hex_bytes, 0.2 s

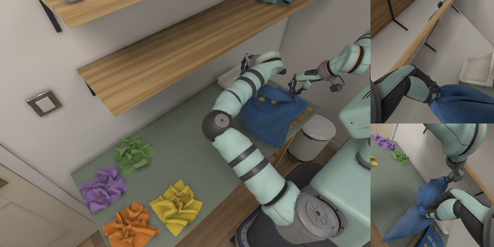R 373 569 570, 0 100 0, -77 0 63, 0, tips 12 38 105, 18 47 106, 4 49 105. L 213 570 722, -16 94 31, 15 34 -93, 0, tips 13 -31 104, 18 -41 105, 3 -39 105. Base. Camera 1720, -5 78 62, 100 7 0

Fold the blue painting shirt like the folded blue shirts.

6CA78F6E5800800800FFF8008008008008008008008008008FE7396F488481086DFFF800800800800800800800800800800800800
